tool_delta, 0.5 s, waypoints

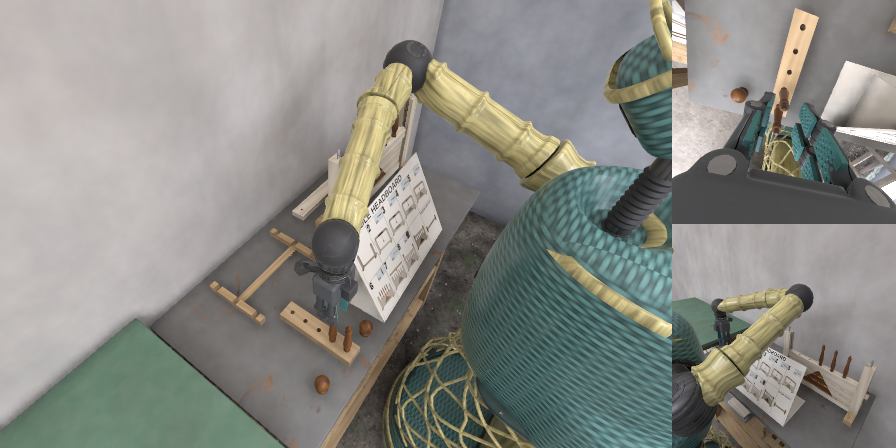R 7 726 409, 0 100 0, 58 0 82, 34. Base. Camera 919, 1 74 68, 100 -2 0

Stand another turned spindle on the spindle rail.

R500500575 B500500500
